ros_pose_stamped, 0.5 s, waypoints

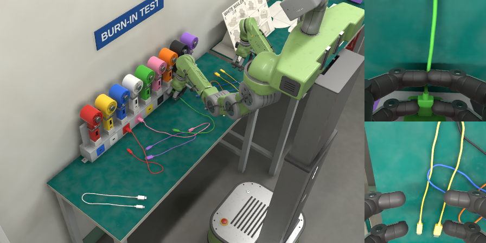R 427 -344 111, 0 0 -100, 1 100 0, 37, tips 18 -27 130, 18 26 130, -18 26 130, -18 -27 130. L 616 -23 24, 22 -2 -97, 0 100 -2, 0, tips 19 8 129, 18 -5 127, -18 -13 130, -18 15 130. Base. Camera -351 1248 1531, 40 -55 -73, -79 -61 3
right_pose: {position: {x: 0.4272, y: -0.3442, z: 0.1111}, orientation: {x: 0.004, y: 1.000, z: 0.001, w: 0.001}}
right_gripper: {position: 0.0373}
right_thumb: {thumb_x: 0.0184, thumb_y: -0.0268, thumb_z: 0.1302}
right_index: {index_x: 0.0184, index_y: 0.0264, index_z: 0.1304}
right_middle: {middle_x: -0.0184, middle_y: 0.0264, middle_z: 0.1304}
right_ring: {ring_x: -0.0184, ring_y: -0.0270, ring_z: 0.1303}
left_pose: {position: {x: 0.6155, y: -0.0230, z: 0.0239}, orientation: {x: -0.001, y: 0.994, z: -0.009, w: 0.113}}
left_gripper: {position: 0.0000}
left_thumb: {thumb_x: 0.0188, thumb_y: 0.0075, thumb_z: 0.1288}
left_index: {index_x: 0.0184, index_y: -0.0046, index_z: 0.1273}
left_middle: {middle_x: -0.0184, middle_y: -0.0133, middle_z: 0.1299}
left_ring: {ring_x: -0.0184, ring_y: 0.0146, ring_z: 0.1302}
base: {forward: 0.0000, left: 0.0000, turn_left: 0.000}

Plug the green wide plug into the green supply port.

right_pose: {position: {x: 0.4313, y: -0.3445, z: 0.1090}, orientation: {x: 0.004, y: 1.000, z: 0.001, w: -0.001}}
right_gripper: {position: 0.0376}
right_thumb: {thumb_x: 0.0184, thumb_y: -0.0270, thumb_z: 0.1302}
right_index: {index_x: 0.0184, index_y: 0.0267, index_z: 0.1305}
right_middle: {middle_x: -0.0184, middle_y: 0.0267, middle_z: 0.1305}
right_ring: {ring_x: -0.0184, ring_y: -0.0271, ring_z: 0.1302}
left_pose: {position: {x: 0.6173, y: -0.0223, z: 0.0260}, orientation: {x: 0.000, y: 0.994, z: -0.008, w: 0.112}}
left_gripper: {position: 0.0441}
left_thumb: {thumb_x: 0.0187, thumb_y: 0.0286, thumb_z: 0.1324}
left_index: {index_x: 0.0184, index_y: -0.0303, index_z: 0.1305}
left_middle: {middle_x: -0.0184, middle_y: -0.0279, middle_z: 0.1307}
left_ring: {ring_x: -0.0184, ring_y: 0.0287, ring_z: 0.1309}
base: {forward: 0.0007, left: 0.0000, turn_left: 0.000}
